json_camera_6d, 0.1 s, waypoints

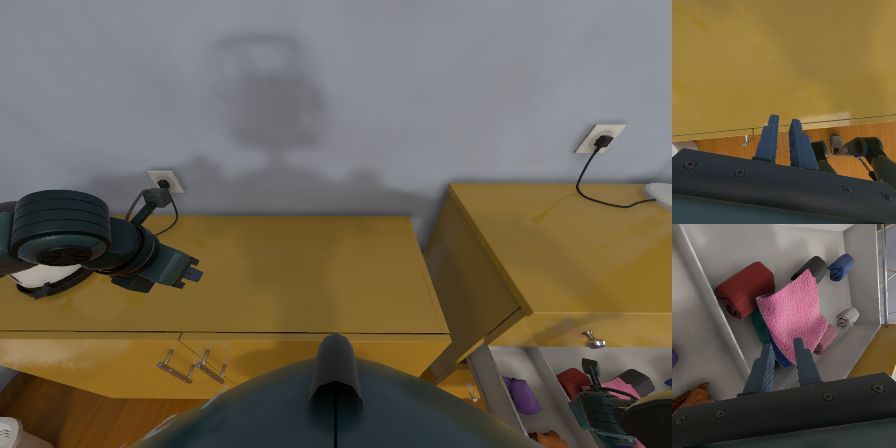R 642 450 524, 69 48 54, 72 -45 -52, 25. L -272 91 416, 0 42 91, 94 30 -14, 15. Base. Head 0 43. Camera 800, 0 -73 -68
{"right": {"position": [0.642, 0.450, 0.524], "rotation": [0.008, -0.750, 0.661, 0.722, -0.454, -0.522], "gripper": 0.025}, "left": {"position": [-0.272, 0.091, 0.416], "rotation": [0.336, -0.856, 0.393, 0.942, 0.304, -0.145], "gripper": 0.015}, "base": [0.000, 0.000, 0.000], "head": [-0.001, 0.752]}

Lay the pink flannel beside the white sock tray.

{"right": {"position": [0.637, 0.436, 0.512], "rotation": [-0.004, -0.759, 0.651, 0.708, -0.462, -0.534], "gripper": 0.025}, "left": {"position": [-0.272, 0.091, 0.417], "rotation": [0.339, -0.854, 0.395, 0.941, 0.305, -0.148], "gripper": 0.015}, "base": [0.000, 0.000, 0.000], "head": [0.015, 0.752]}
